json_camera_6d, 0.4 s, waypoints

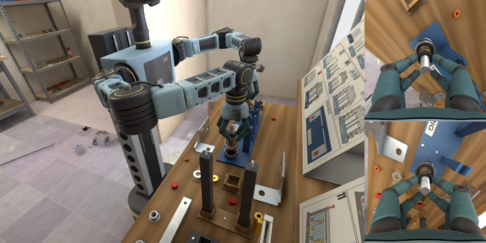R 176 48 662, 10 83 55, 99 -6 -8, 22, tips 19 -19 131, 19 19 131, -19 13 129, -19 -13 129. L 295 -115 888, 9 83 55, 46 45 -76, 25, tips 19 20 131, 19 -21 132, -19 -19 131, -19 19 131. Base. Camera 543, -10 -83 -55
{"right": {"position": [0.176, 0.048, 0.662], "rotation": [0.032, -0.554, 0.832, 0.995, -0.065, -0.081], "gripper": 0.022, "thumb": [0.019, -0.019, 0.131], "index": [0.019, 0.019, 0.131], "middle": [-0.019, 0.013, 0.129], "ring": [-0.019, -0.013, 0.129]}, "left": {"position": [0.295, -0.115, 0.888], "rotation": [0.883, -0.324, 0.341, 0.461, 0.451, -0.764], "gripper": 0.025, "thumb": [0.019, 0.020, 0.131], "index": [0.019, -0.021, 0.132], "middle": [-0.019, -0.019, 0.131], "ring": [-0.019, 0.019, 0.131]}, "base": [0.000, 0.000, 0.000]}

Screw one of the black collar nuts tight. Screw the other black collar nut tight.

{"right": {"position": [0.162, 0.044, 0.670], "rotation": [0.817, -0.381, 0.434, 0.569, 0.404, -0.716], "gripper": 0.006, "thumb": [0.019, -0.003, 0.124], "index": [0.019, -0.008, 0.119], "middle": [-0.019, -0.005, 0.121], "ring": [-0.019, 0.005, 0.120]}, "left": {"position": [0.295, -0.124, 0.901], "rotation": [0.899, 0.162, -0.408, -0.428, 0.530, -0.732], "gripper": 0.006, "thumb": [0.019, 0.000, 0.124], "index": [0.019, 0.010, 0.117], "middle": [-0.019, 0.008, 0.119], "ring": [-0.019, -0.007, 0.119]}, "base": [0.000, 0.000, 0.000]}
